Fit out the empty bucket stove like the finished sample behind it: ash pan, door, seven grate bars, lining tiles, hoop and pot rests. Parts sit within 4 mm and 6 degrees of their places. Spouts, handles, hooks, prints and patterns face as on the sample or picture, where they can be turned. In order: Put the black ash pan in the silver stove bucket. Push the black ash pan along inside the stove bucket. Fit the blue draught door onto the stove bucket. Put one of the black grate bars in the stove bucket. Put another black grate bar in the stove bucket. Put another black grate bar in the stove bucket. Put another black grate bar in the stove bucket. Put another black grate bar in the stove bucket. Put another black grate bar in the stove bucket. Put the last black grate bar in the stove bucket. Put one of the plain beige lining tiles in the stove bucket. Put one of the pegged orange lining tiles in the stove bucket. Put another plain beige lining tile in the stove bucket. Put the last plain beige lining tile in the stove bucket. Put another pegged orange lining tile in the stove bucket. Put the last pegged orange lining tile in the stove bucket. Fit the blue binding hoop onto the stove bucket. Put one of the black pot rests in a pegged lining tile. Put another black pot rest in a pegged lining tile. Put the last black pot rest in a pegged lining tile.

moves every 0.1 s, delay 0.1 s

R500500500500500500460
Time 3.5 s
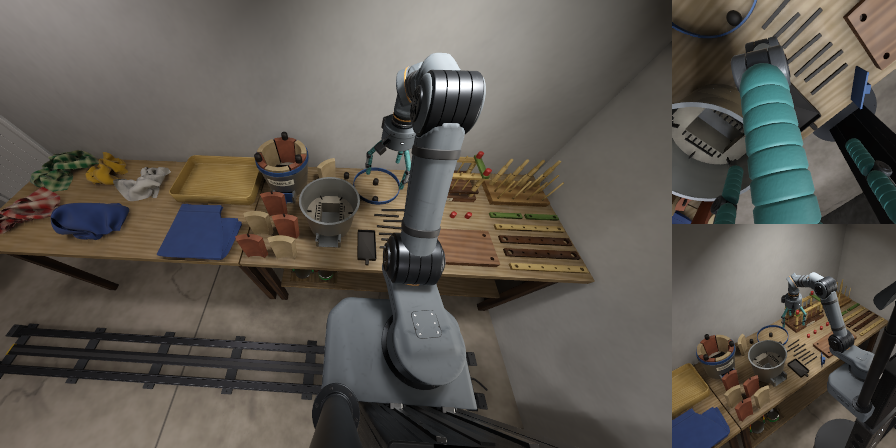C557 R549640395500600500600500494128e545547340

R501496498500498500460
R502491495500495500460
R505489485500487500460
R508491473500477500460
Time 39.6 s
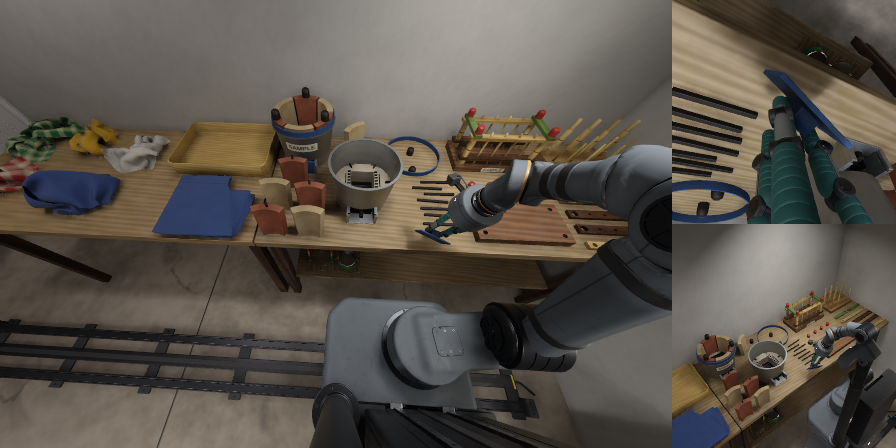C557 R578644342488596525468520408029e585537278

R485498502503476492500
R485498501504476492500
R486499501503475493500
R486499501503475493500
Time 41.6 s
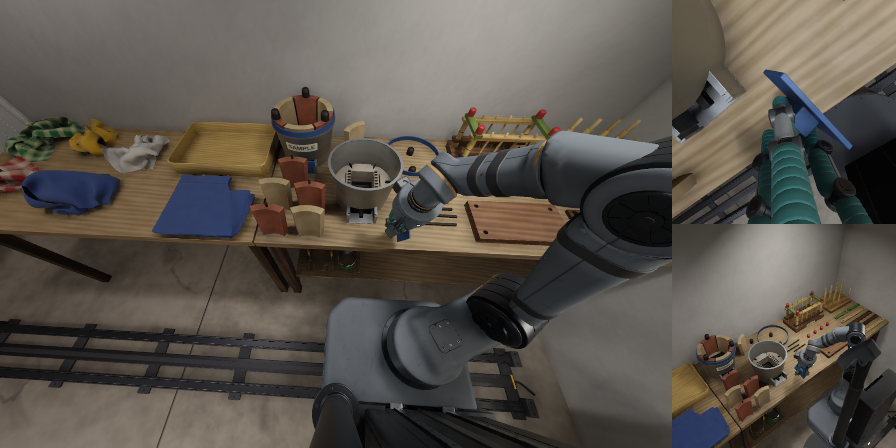C557 R547642345496596528600501509029e576537286

R486499502502476492500
R486499500501476492500
R485498501501476491500
R486499502501476491500
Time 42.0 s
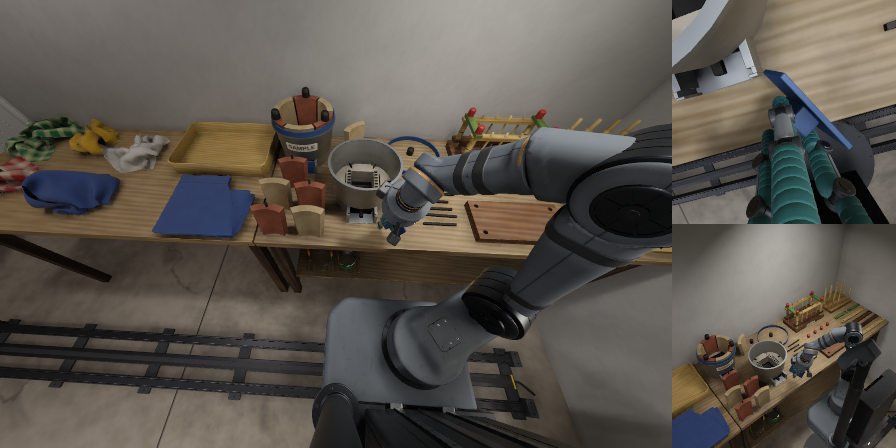C557 R541642346498596529589489545029e573537289

R486499501501477492500
R492499500500486495500
hold
hold
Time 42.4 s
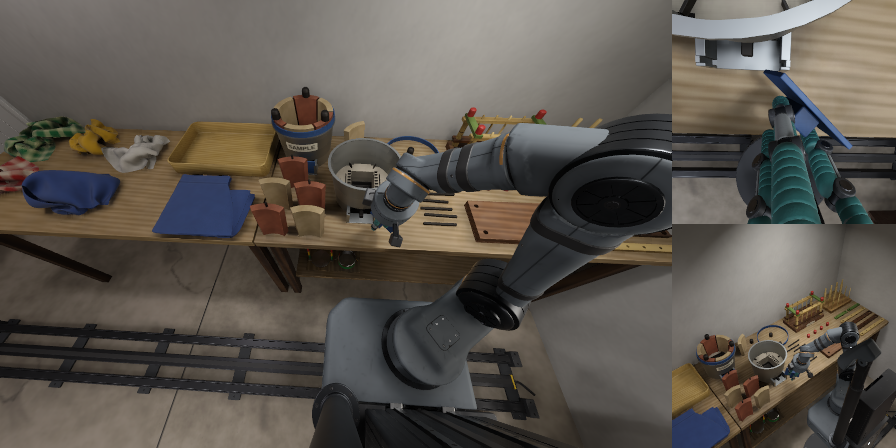C557 R536642346499596529572480566029e571537292

hold
R500500500
hold
hold
hold
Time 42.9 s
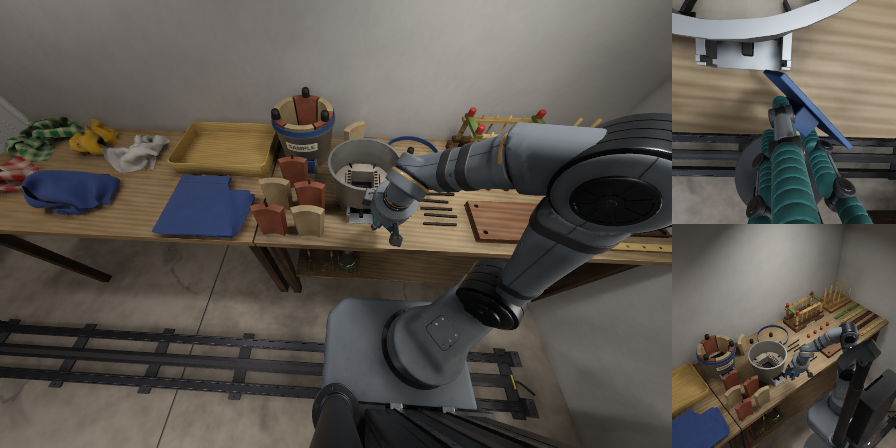C557 R536642346499596529573481566029e571537292

R494499500501489496500
R488499501501479493500
R485499501501475491500
R486499502500475491500
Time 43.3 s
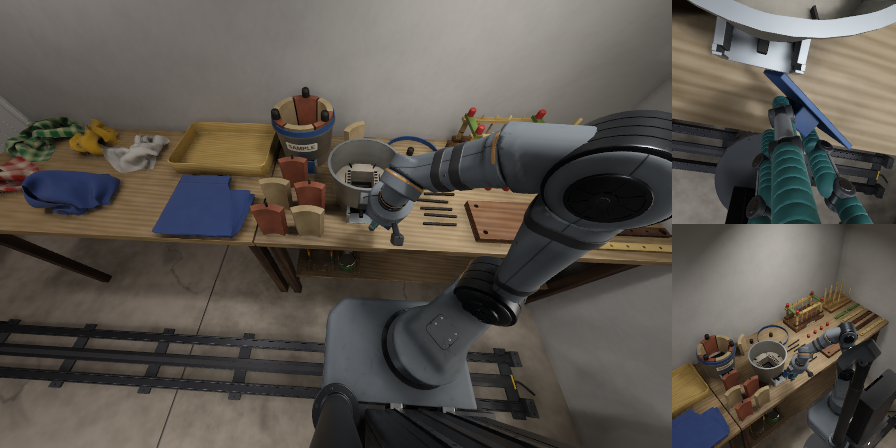C557 R532642347500595530552474582029e568537294

R486498502500476491500
R486499504501477491500
R487500510501478492500
R490501516500481493500
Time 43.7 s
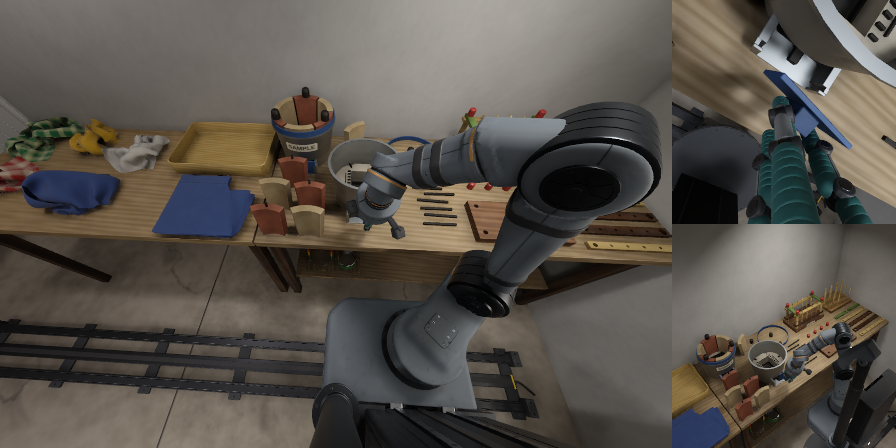C557 R526642349502595530516470594029e563537298

R495501518500489496500
R499501516501495498500
R501500510
hold
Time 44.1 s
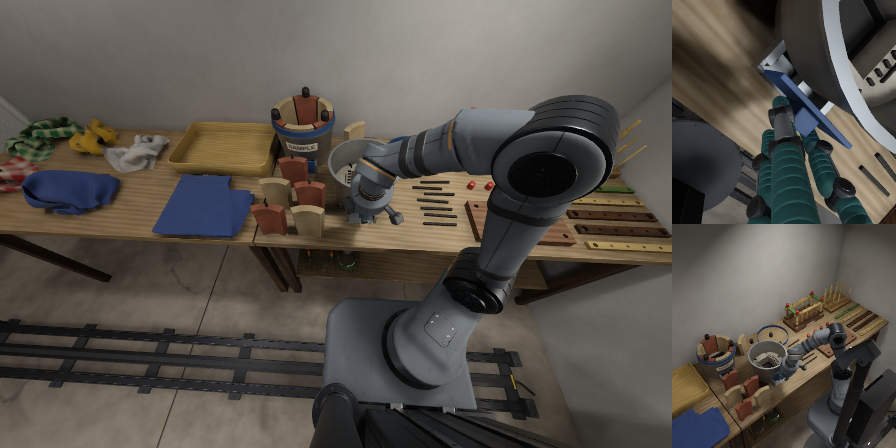C557 R525642355503595530504470595029e560538302

hold
hold
hold
hold
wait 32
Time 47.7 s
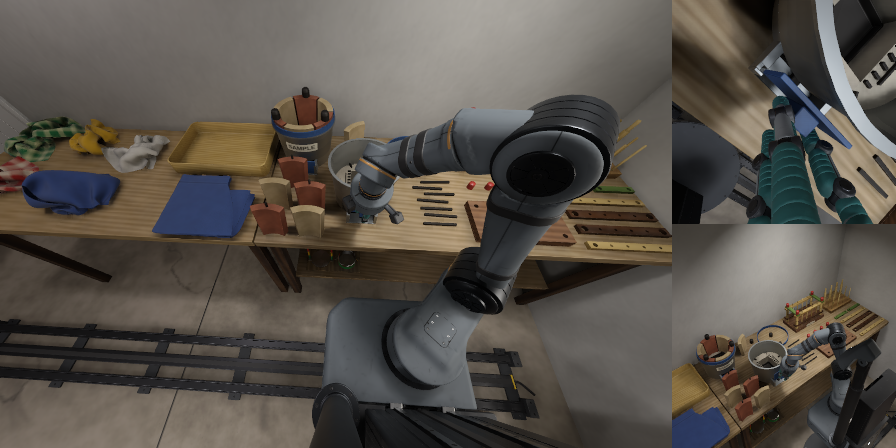C557 R525642356503595531505469595029e560538302

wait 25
R500503499
R499507499
R499507500
R500505500
R501503501
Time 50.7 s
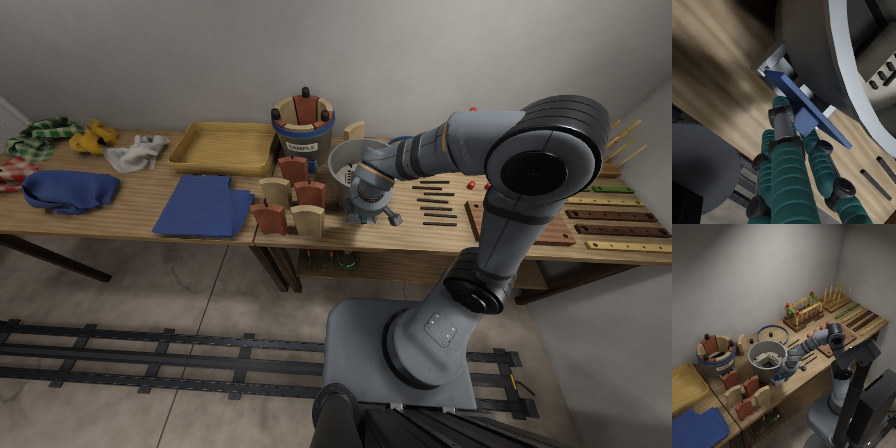C557 R525645356503595531505469595029e559539303

R501502502
R500502503
R500502502
R500502501
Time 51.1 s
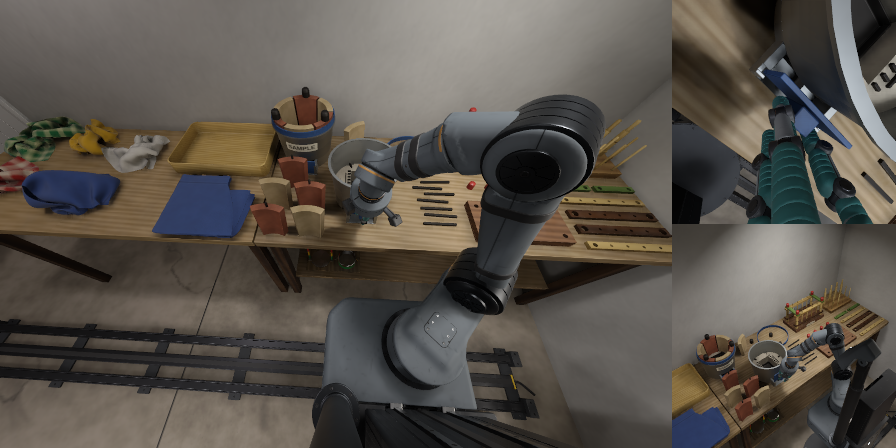C557 R525646356503595531505469595029e558539304

R500502500
hold
hold
hold
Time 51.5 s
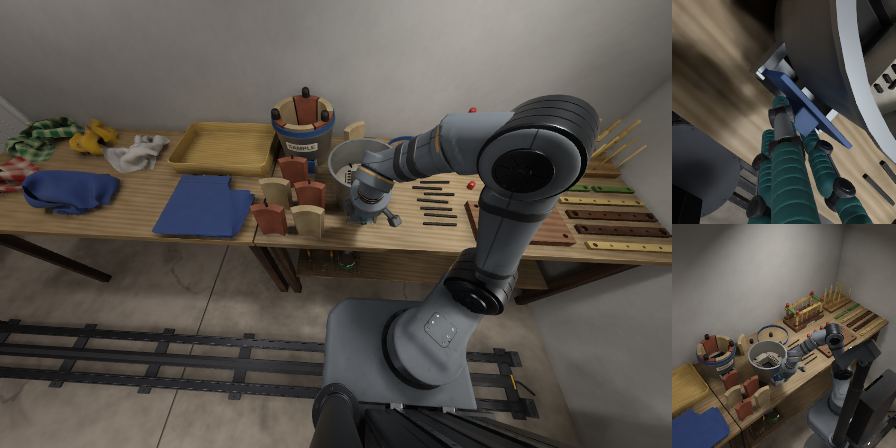C557 R525647357503595531505469595029e557539304

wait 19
R500500499
R500503499
R500507499
R500511500
R500513500500500501500
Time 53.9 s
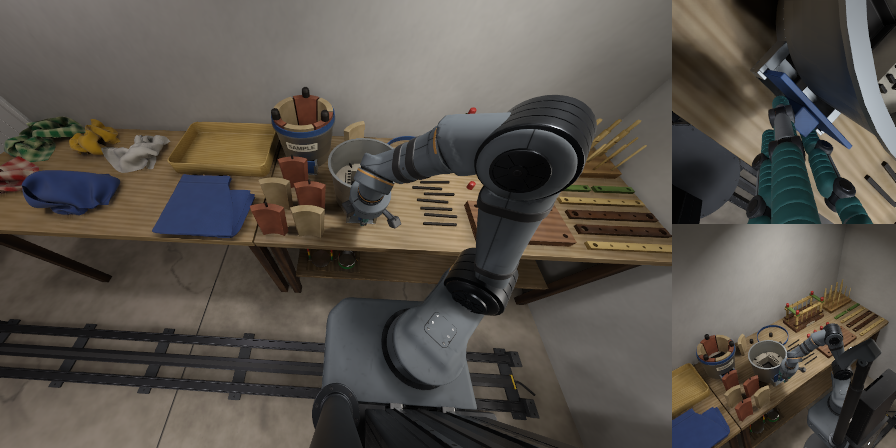C557 R525649356503595531505469595029e556540305

R500513500
R500513499
R500511500
R500508500
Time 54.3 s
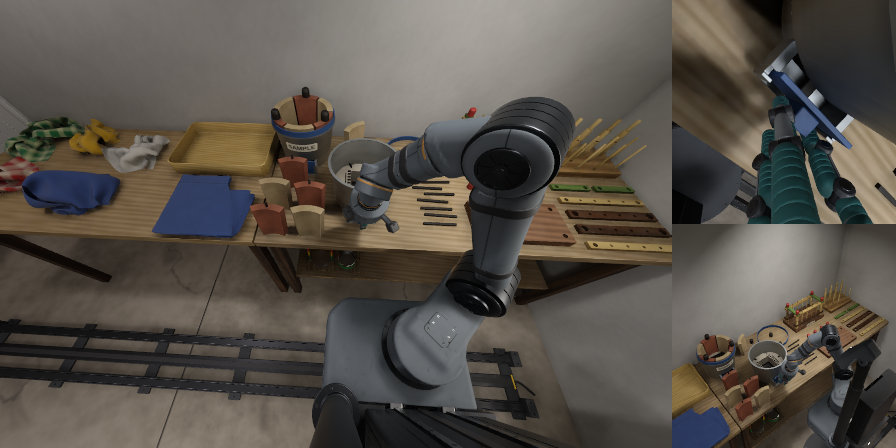C557 R525655356502595531505469595029e553542308

R500505500
R500503499
hold
R500500500
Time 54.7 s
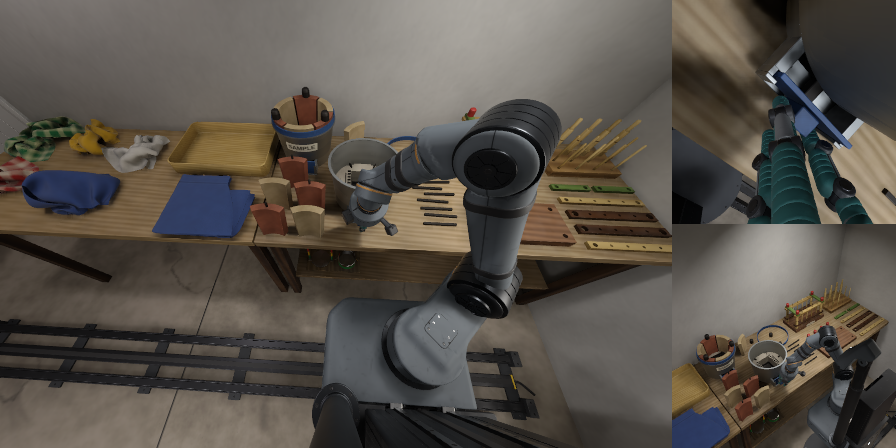C557 R525657356502595531505469595029e553543308

hold
hold
hold
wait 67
R500500500500500500510
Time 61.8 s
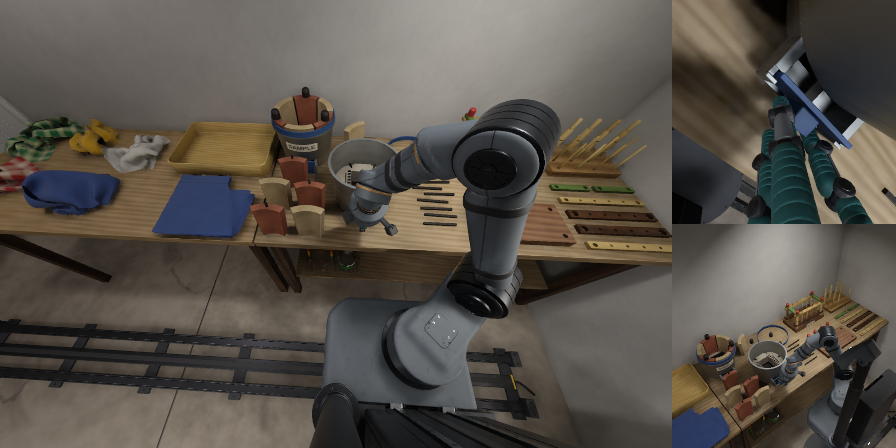C557 R525657356502595531505469595029e553543308

R500500500500500500509
hold
hold
R500499500
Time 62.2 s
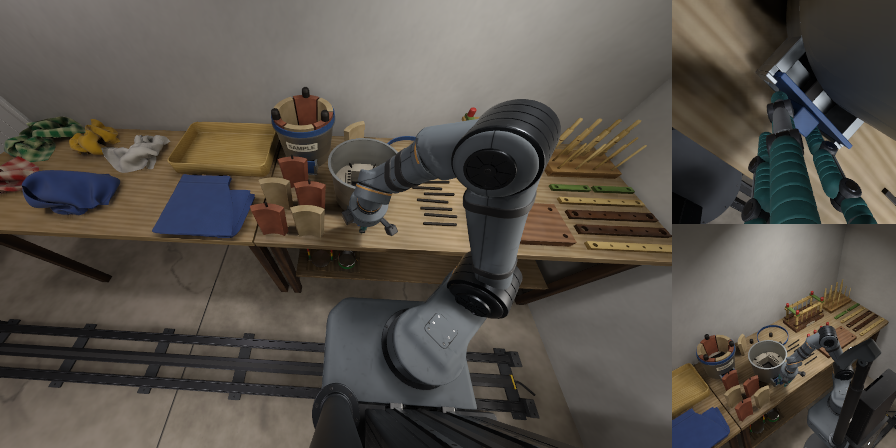C557 R525657356502595531505469595038e552543308

R500494498
R500486495
R500474491
R499465488
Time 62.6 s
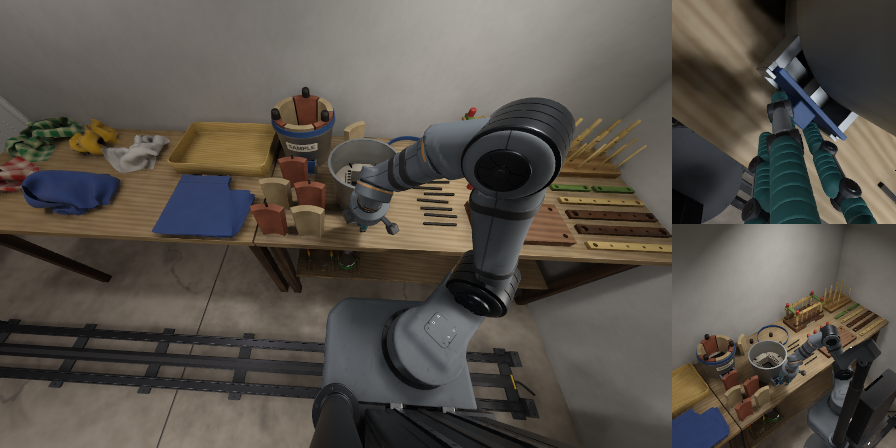C557 R525651354502595531505469595038e556540304

R499460487
R500459487
R509462491498500500500
R521468497497501500500
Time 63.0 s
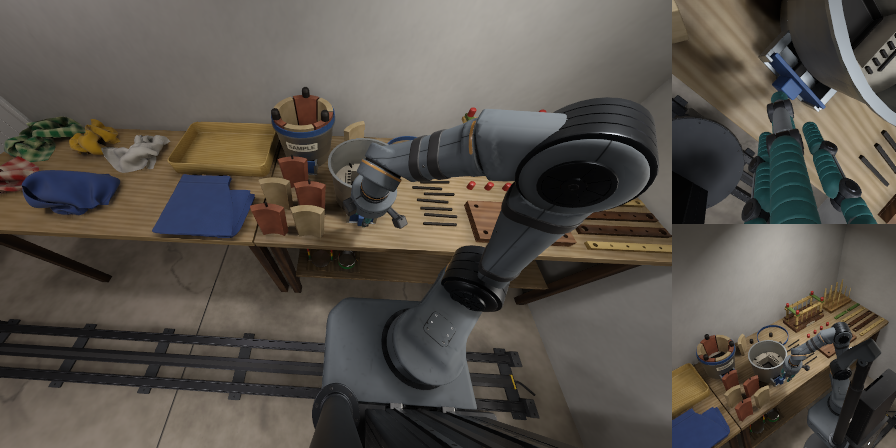C557 R526634349502595530505470595038e567536296

R536483504495501500500
R548499508494500500487
R553508510493500500500
R554512510493500499500
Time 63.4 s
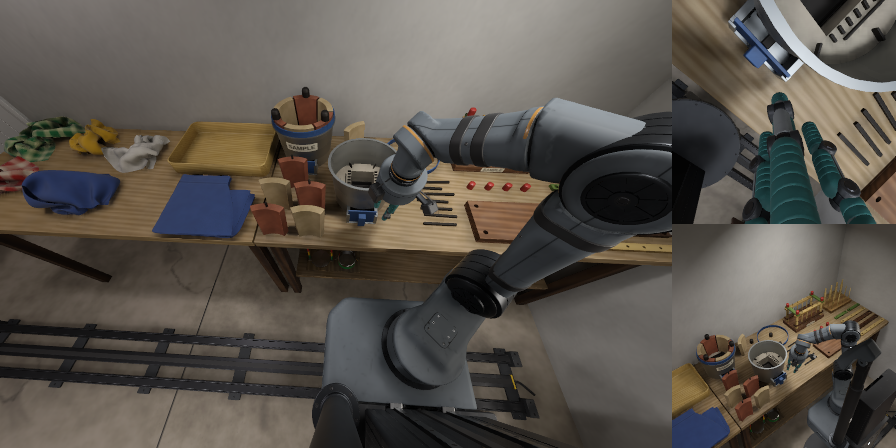C557 R544631352501598522506478597029e574536291

R553514510494500499500
R552515510494500499500
R552516510494500499500
R551517509494500499500
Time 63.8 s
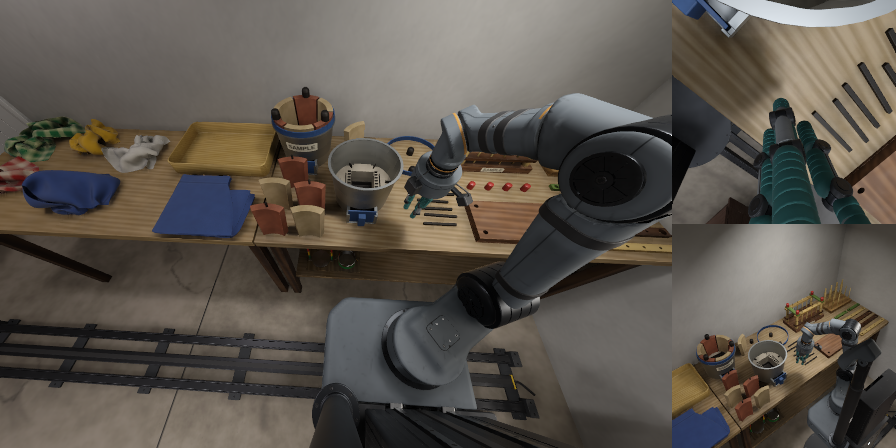C557 R567637356500599511506489599025e577537296

R551519509494500500500
R549522509495500500500
R544526508495500499500e518515526
R538528507496500499500
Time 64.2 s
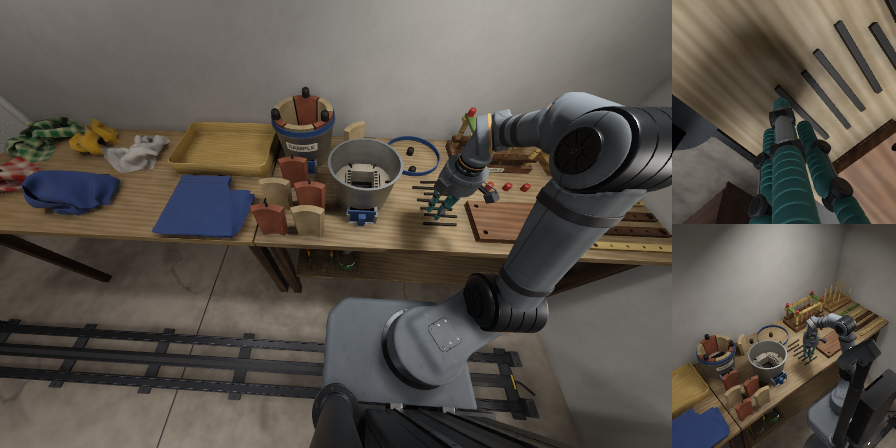C557 R588647359499600502506498600025e584542307

R525525505498500499500
R511519503
R502510501500500498500
hold
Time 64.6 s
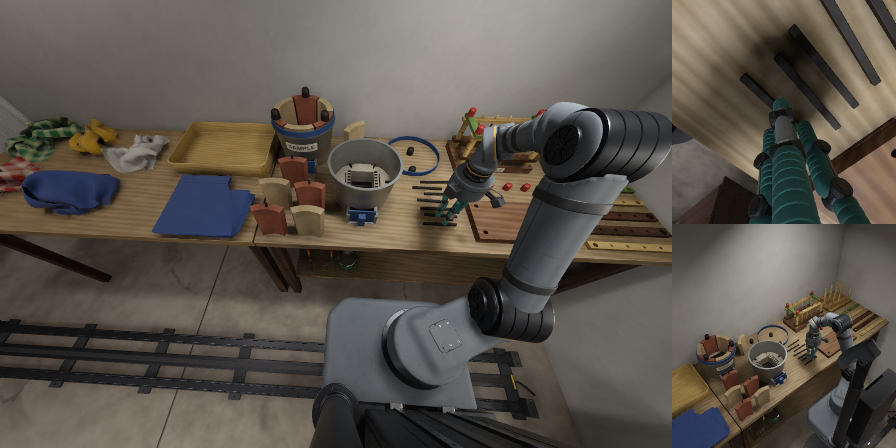C557 R595655360500600499506501600025e588546314

hold
hold
R499510500
R499518501
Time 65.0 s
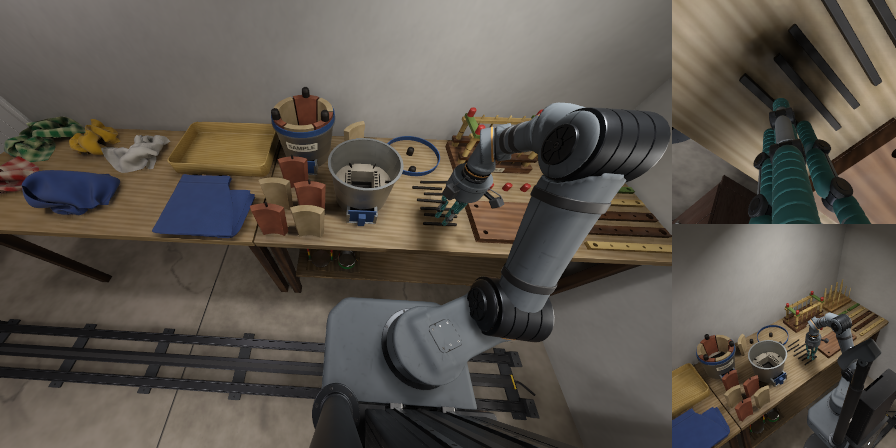C557 R595657361501600500506500600025e588547315

R500517501
R500511500
R500506499
hold
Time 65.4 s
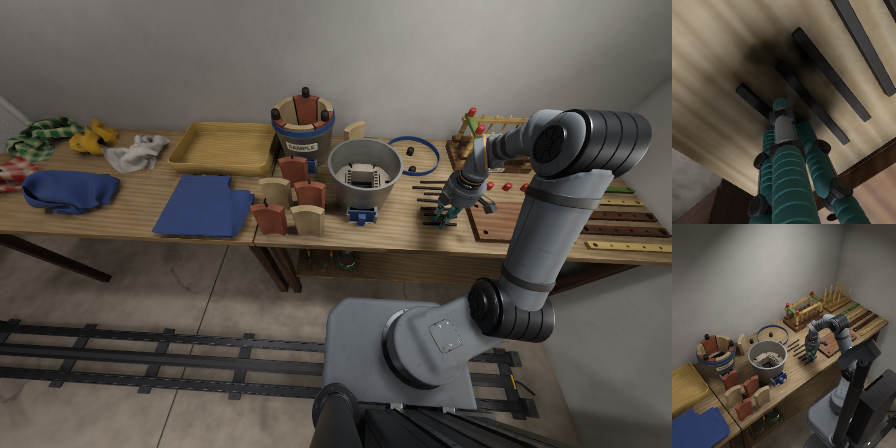C557 R595662360501600500506500600025e588549318

hold
R500500500500500500475
hold
hold
hold
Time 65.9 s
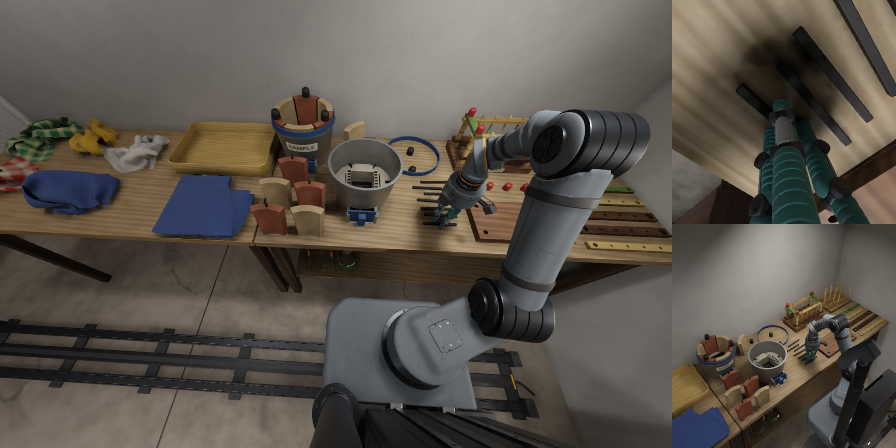C557 R595663360501600499506500600021e588549318

hold
hold
R500499500
R500495500
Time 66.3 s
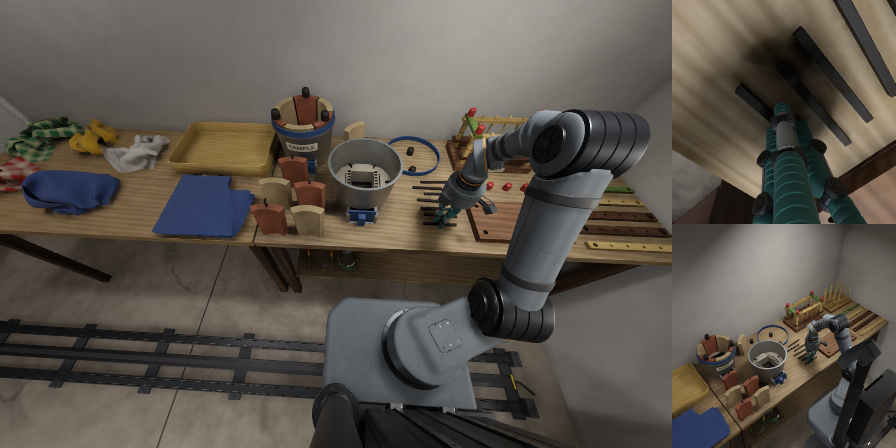C557 R595663360501600499506500600016e588549318

R500490500
R500486500
R500484500
R500490500
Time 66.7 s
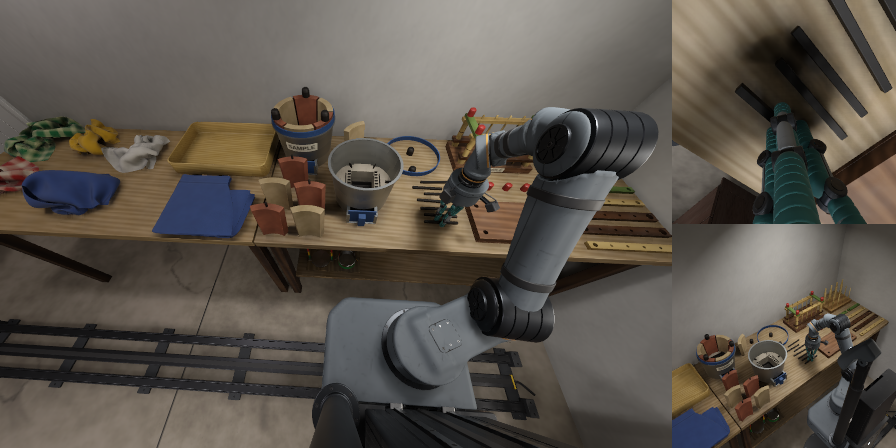C557 R595658360501600500506500600016e588547315

R500497500
hold
hold
R499492500
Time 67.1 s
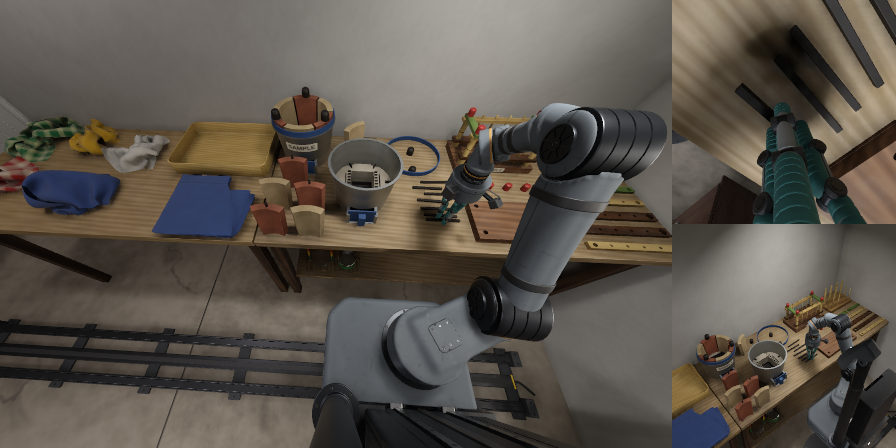C557 R595656360501600499506501600016e588547315

R499482501
R497468502
R495457503501500500500
R491451506
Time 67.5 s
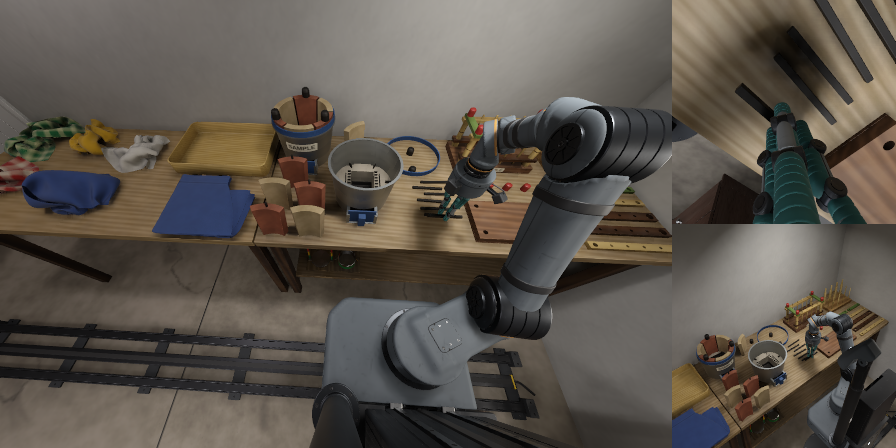C557 R594646361501600500506500600016e586543309

R485450509501500500500
R478453514501500500500
R472458519502500500500
R466466523502500500500
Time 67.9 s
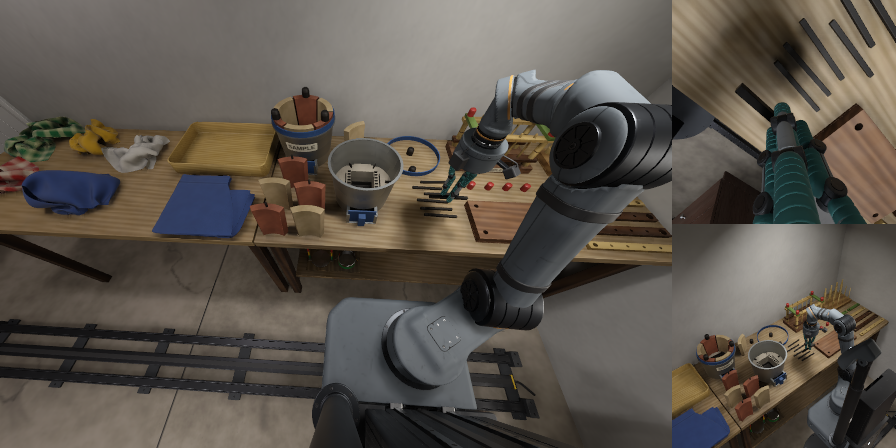C557 R586625366501600503506497600016e581540307

R460474526503500500500
R456482529504500500500
R454487530504500500500
R454491531504499500500
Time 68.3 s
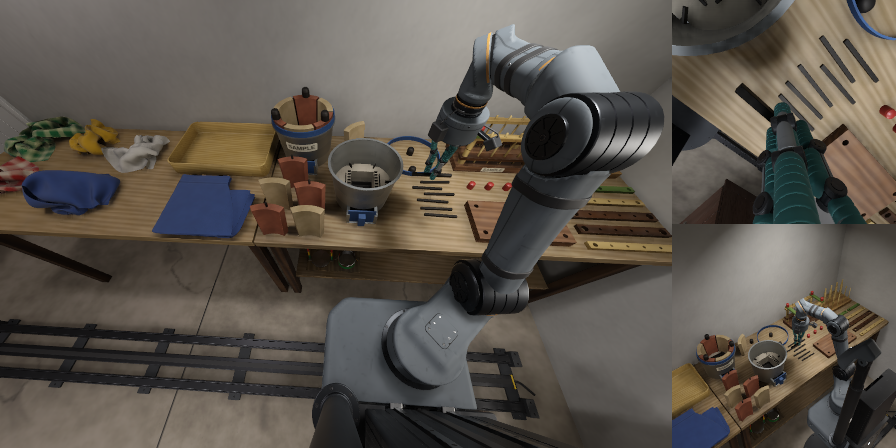C557 R569614378501600508506492600016e572540315

R455494531505499500500
R455496531505500500500
R454499530505500500500
R455507529505500500500e477512523
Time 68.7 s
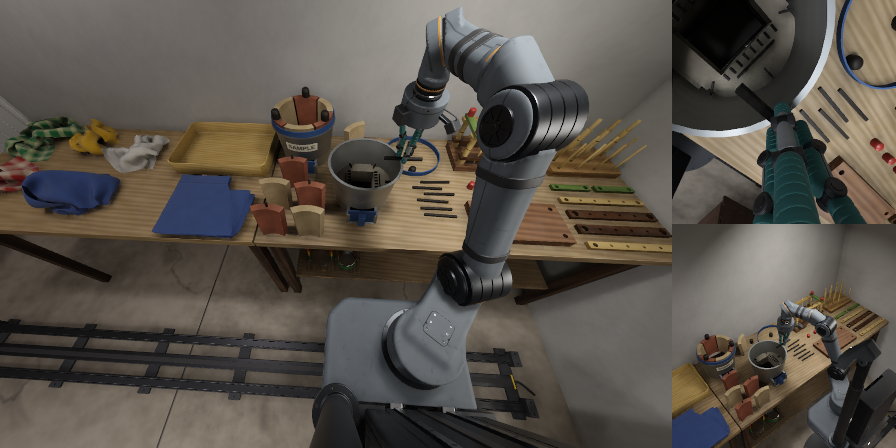C557 R549612391501599513506487599016e561543326

R458517528505500500500
R465529524504500501500
R471539520503500501500
R481545513503500501500
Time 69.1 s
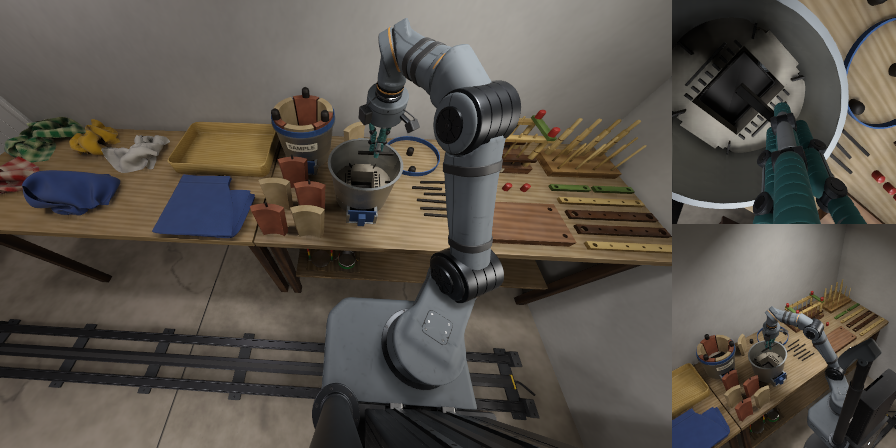C557 R532622402502598518506482598016e552550335

R489545507
R496535503
R499522501
R501510499
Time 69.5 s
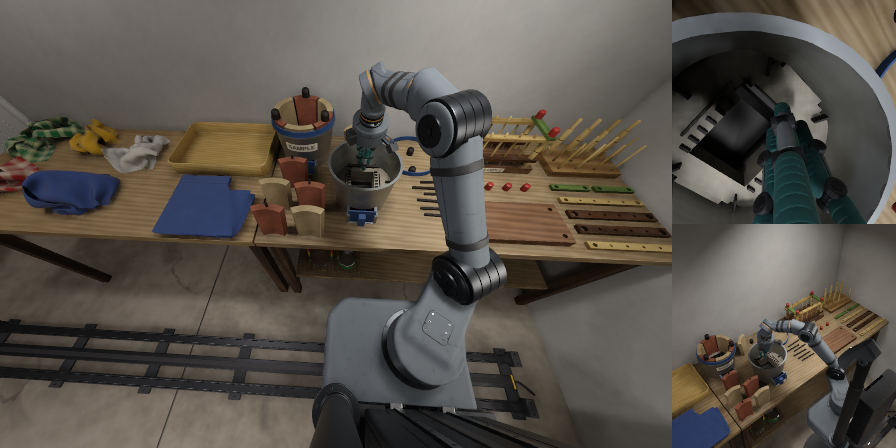C557 R528639406502598520506480598016e550554338

R501503499
hold
hold
R500503499
R499506499500499499500
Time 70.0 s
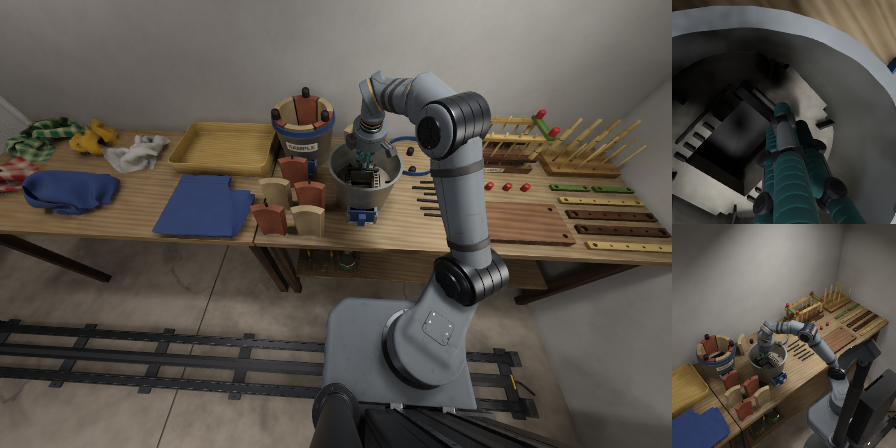C557 R528640406501598521506479598016e550555338

R499507500
R499505500
R500503498
hold
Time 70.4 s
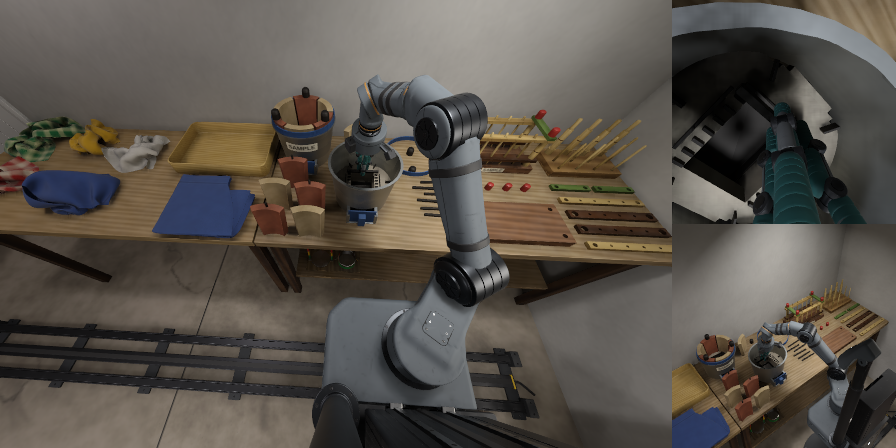C557 R527643405502598521505479598016e550555338

R500502499
R500502500500500500510
R500501500500500500506
hold
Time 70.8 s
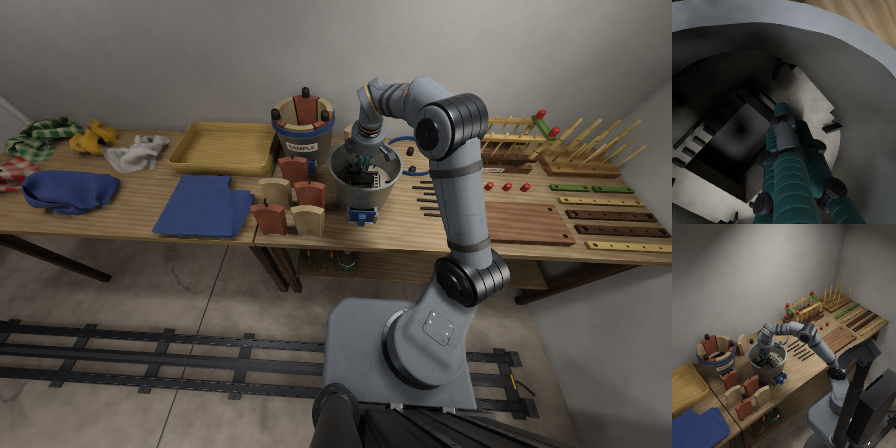C557 R527644405502598521505479598018e550555338

hold
hold
hold
R501493500
R502484499
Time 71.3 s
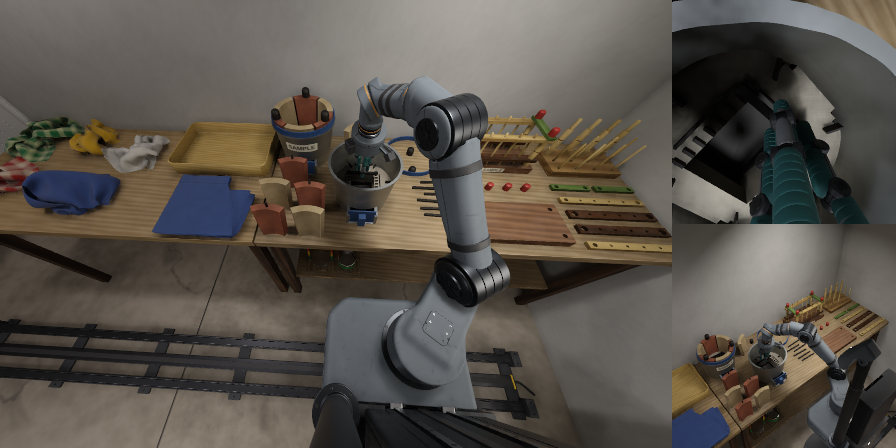C557 R527643405502598521505479598022e550555338

R504470498500500500503
R508460496499500500500
R517456492498501500500
R526459487497501500500
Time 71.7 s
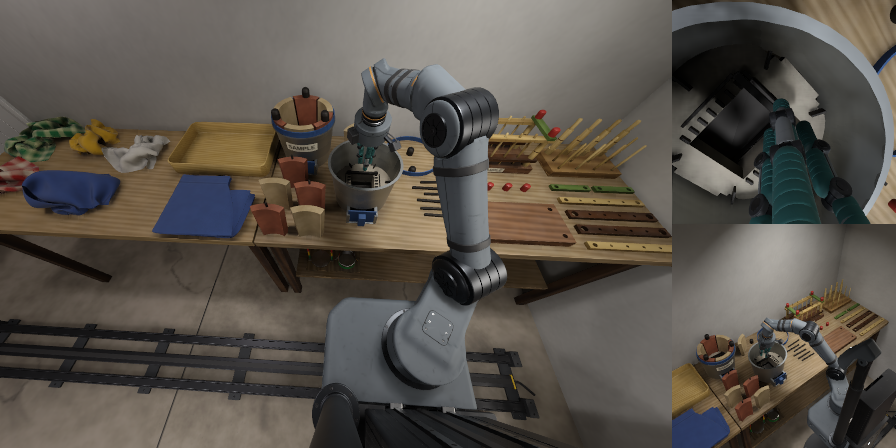C557 R530629404502598520505480598025e553549334

R535467483497500500500
R542477479496501500500
R547487477496501500500
R549494477495501500500
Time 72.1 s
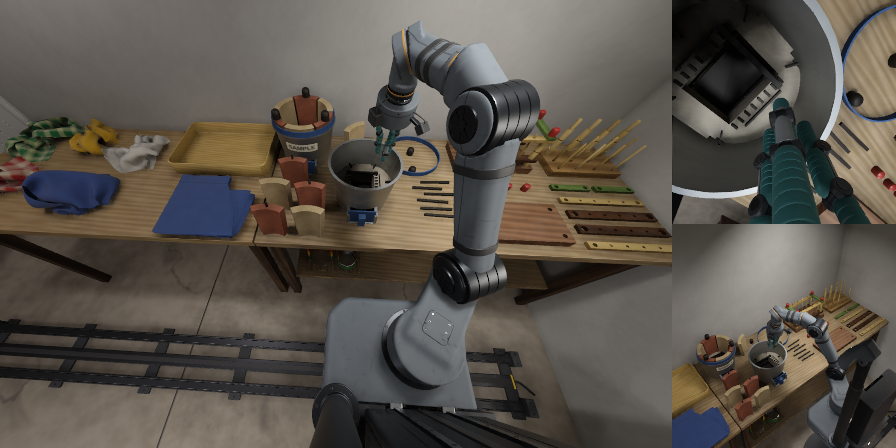C557 R546616396501599516507484598025e562544326

R549499476495501500500
R548503476495501500500
R548505476495501500500
R548508477495501500500
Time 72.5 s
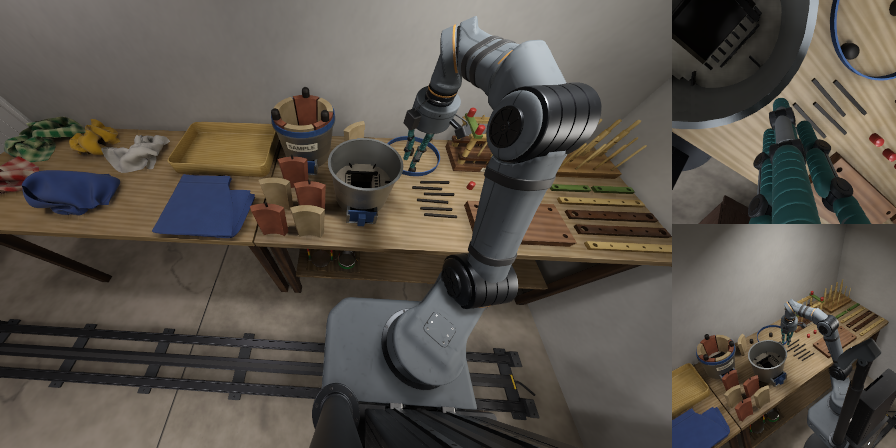C557 R564616386501599510508490599025e570542320

R546514478496501500500e524502488
R543521478496501500500
R538529480496501499500
R532537485497500499500
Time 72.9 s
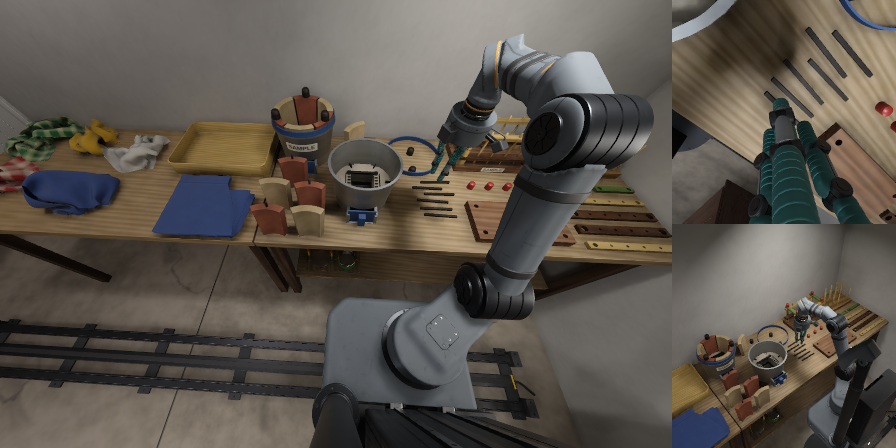C557 R586623375500600504509496600025e582543315

R525544489498500500500
R519547491498501500500
R511548494
R506545497
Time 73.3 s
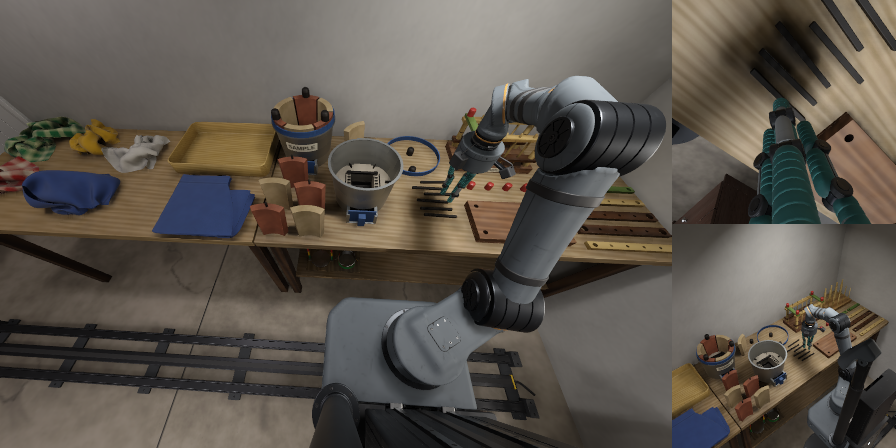C557 R596640371500600500510500600025e587546316

R503533498
R501520499
R500509500
hold
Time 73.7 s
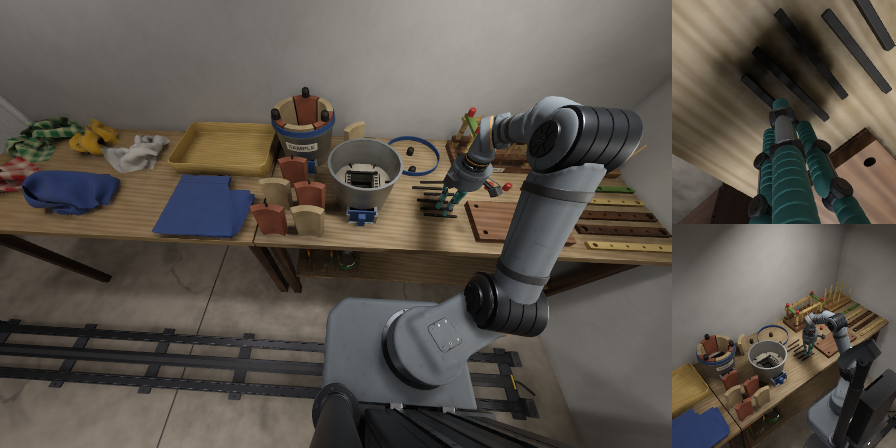C557 R597655370500600500510500600025e589550321

hold
hold
hold
R500509501
R500517501
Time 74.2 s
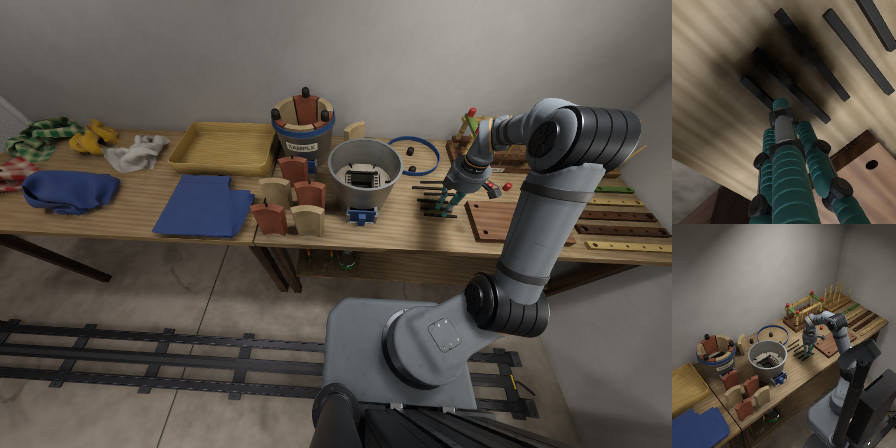C557 R597656370501600500510500600025e589550322

R500516500
R500511500
R500505500
R500502500
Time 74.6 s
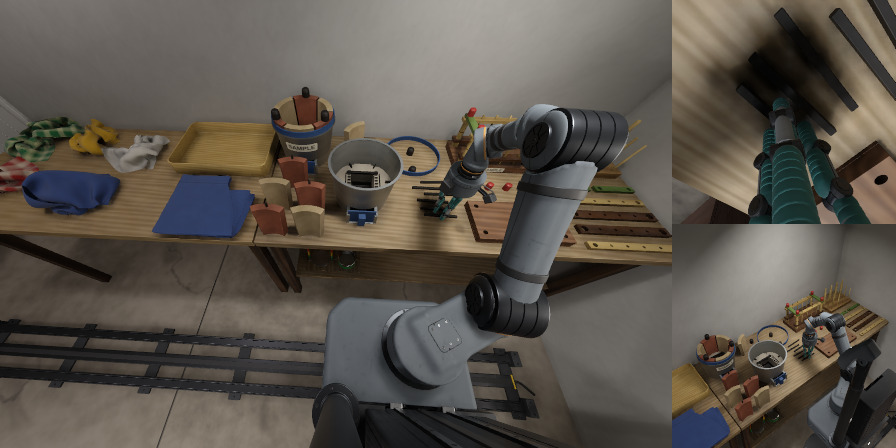C557 R598662370501600500510500600025e590552324

hold
hold
R500500500500500500475
hold
hold
